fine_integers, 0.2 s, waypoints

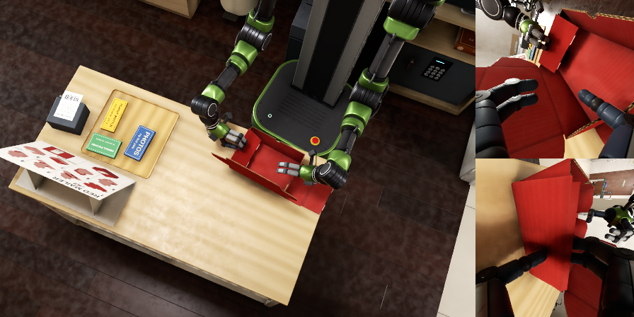R 571 -70 825, 3 88 -47, -11 47 88, 26, tips 0 -19 125, 12 25 131, -12 23 132. L 581 105 882, 20 -87 -44, -35 36 -87, 56, tips 0 42 133, 12 -30 130, -12 -30 130. Base. Camera 1128 228 2548, -28 -16 -95, -52 85 1
57110,-6973,82471,-1214,26194,15770,2623,0,-1914,12526,1151,2530,13100,-1151,2308,13177,58054,10460,88247,6376,-25751,16448,5578,0,4248,13250,1152,-3039,13047,-1151,-3040,13047,0,0,0

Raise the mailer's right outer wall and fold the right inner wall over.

57102,-6959,81582,-1132,26251,15817,1079,0,-1435,12321,1152,880,12551,-1152,507,12476,57124,10147,87988,10710,-22737,16461,4768,0,3292,12948,1152,-3086,13033,-1151,-3086,13034,13,-8,-2
